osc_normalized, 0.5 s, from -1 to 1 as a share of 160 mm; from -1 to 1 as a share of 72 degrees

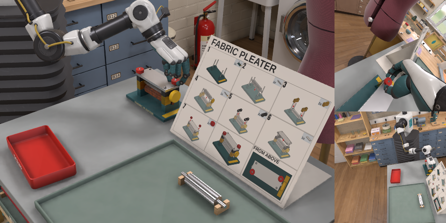R 531 -416 112, 0 0 -100, 82 -57 0, 20, tips 16 29 125, 24 64 126, 6 63 126, -10 40 66, -21 39 60. Base. Camera 429 -1702 786, 5 85 -52, 100 -6 0

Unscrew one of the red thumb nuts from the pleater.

[-0.004, -0.004, 0.017, 0.000, -0.001, 0.533, 0.99, 0.016, 0.169, -0.081, -0.011, -0.084, -0.040, -0.007, -0.088, -0.041, 0.000, 0.000, -0.027, -0.001, 0.000, -0.024, 0.000, 0.000, 0.000]
